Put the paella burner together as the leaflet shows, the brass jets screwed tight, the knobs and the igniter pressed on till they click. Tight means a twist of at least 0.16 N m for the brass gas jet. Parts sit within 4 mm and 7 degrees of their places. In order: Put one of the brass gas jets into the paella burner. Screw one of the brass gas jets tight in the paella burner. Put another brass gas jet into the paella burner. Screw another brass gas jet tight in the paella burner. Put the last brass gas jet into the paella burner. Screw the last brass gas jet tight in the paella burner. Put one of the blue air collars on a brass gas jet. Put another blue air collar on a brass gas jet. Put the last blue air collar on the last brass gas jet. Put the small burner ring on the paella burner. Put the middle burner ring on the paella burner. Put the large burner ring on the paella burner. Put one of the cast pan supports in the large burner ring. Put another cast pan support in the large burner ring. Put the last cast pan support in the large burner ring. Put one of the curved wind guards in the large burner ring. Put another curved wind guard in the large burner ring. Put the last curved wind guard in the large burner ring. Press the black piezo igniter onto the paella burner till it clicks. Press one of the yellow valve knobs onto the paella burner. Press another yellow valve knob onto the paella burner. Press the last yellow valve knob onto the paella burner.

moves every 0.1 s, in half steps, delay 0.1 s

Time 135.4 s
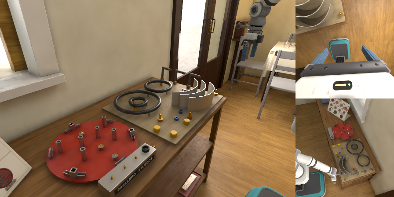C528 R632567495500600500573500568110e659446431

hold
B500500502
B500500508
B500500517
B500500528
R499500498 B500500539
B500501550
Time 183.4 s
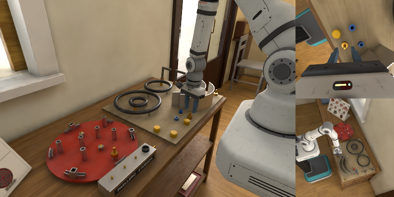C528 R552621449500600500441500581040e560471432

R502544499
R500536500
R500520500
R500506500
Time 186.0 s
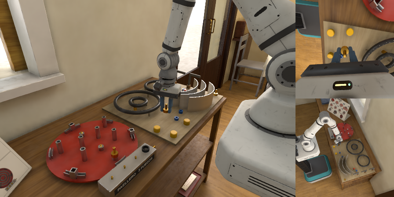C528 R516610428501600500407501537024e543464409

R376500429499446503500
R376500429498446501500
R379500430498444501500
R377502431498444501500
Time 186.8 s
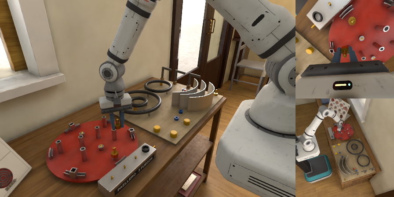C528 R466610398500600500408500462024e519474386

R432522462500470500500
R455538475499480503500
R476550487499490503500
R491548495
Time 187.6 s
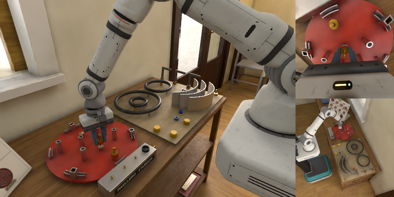C528 R453621391500600500418499443024e508488380

hold
R500502500
R500504500
R498508501500502500500
R499510503
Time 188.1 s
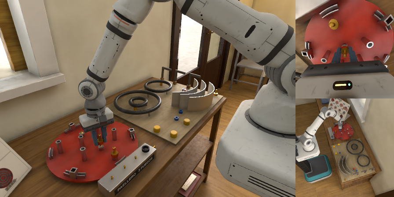C528 R453621391499600500418499443024e508488380

R501510502
R500508500501500502500
R500508500
R500510500
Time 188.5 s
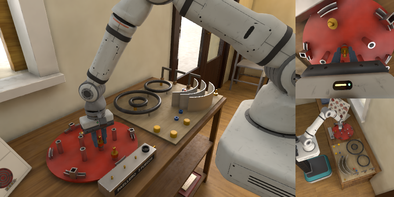C528 R452623391499600500417499444024e507490381

R500512500
R500500500
hold
hold
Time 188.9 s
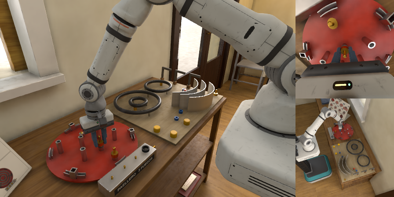C528 R452623391499600500417499444024e507490381

hold
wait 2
R500488500
R502482499
R502484499
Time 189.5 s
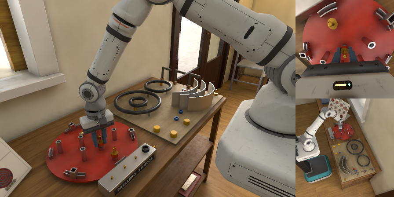C528 R452623391499600500417499444024e507489381

hold
hold
hold
hold
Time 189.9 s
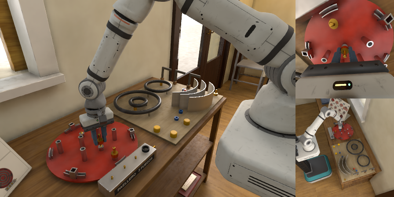C528 R453621391499600500417499444024e508488380

R500502500503500501500
R500506500505500502500
R499508498508498503500
R500510500
R502512499503500501500
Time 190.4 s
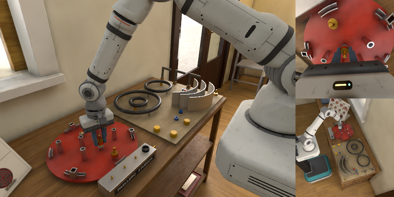C528 R452622391498600503417500444024e508488379

R500512500
R500508500
R500498500
hold
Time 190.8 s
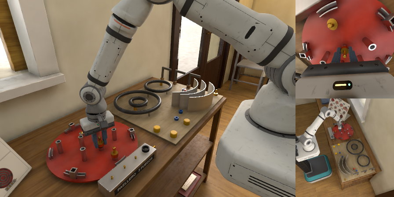C528 R453624391497600504417500444024e507489379

hold
hold
hold
hold
R500498500499548503500
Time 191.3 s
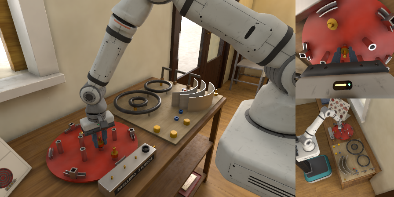C528 R453624391497600504417500444024e507489379

R500498500498596505500
R500500500496618506500
R500500500496620506500
R500498500497620508500
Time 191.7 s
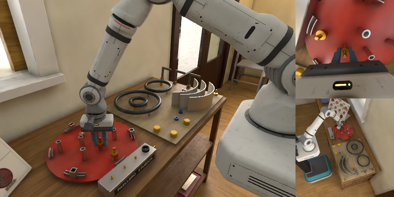C528 R453624391498600504400497504024e507489379

R500498500497620508500
R500498500497620508500
R500498500497620508500
R500498500499620507500
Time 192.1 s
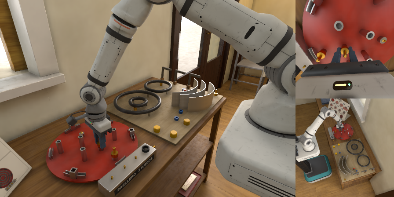C528 R453624391497600504438495579024e507489379

R500498500498620505500
R500498500496620506500
R499498498496622506500
R499498498496622506500
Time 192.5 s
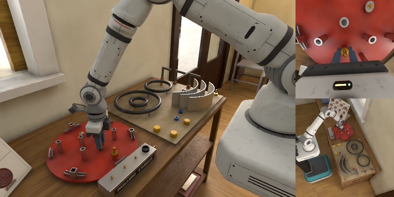C528 R453624391497600504520496598024e507489379

R499500498496620506500
R499500498496620506500
R499500498496620506500
R499500498495620507500
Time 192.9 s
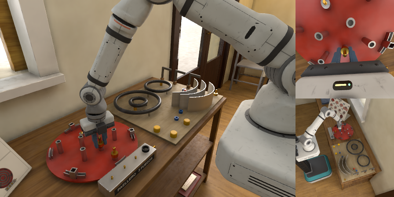C528 R453624391498600505587500549024e507489379

R499500498495622509500
R499500498495622509500
R499500498497620508500
R497500499496620506500
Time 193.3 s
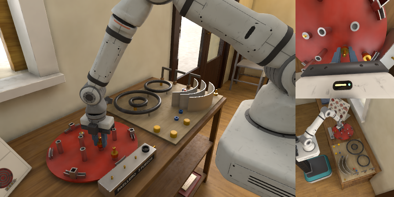C528 R453624391497600505594504465024e507490379

R497498499497620508500
R497498499497620508500
R497500499498614505514
R497500499500574504508
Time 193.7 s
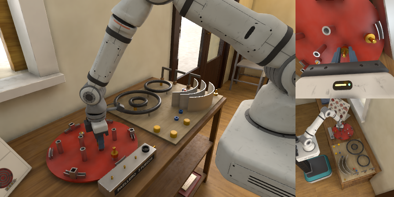C528 R453624391498600504535505406024e507490379

hold
R500500500499504503500
R501498502500492500500
R501498502501454497500
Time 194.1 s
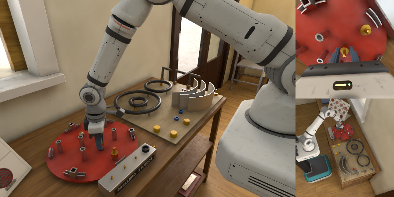C528 R452624391497600504513505401032e507490379

R502500499503412496500
R502500499503388496500
R502500499502384495500
R500500500502384495500
